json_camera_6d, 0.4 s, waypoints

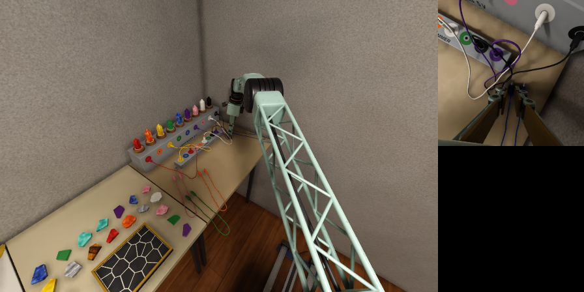R 85 -111 1298, -10 74 66, 27 -62 74, 18. Base. Head -2 40. Camera 774, 0 -77 -64
{"arm": {"position": [0.085, -0.111, 1.298], "rotation": [-0.959, -0.248, 0.137, 0.267, -0.623, 0.735], "gripper": 0.018}, "base": [0.000, 0.000, 0.000], "head": [-0.036, 0.697]}

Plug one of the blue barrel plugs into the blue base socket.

{"arm": {"position": [0.085, -0.111, 1.298], "rotation": [-0.959, -0.248, 0.137, 0.266, -0.624, 0.734], "gripper": 0.000}, "base": [0.000, 0.000, 0.000], "head": [-0.035, 0.697]}
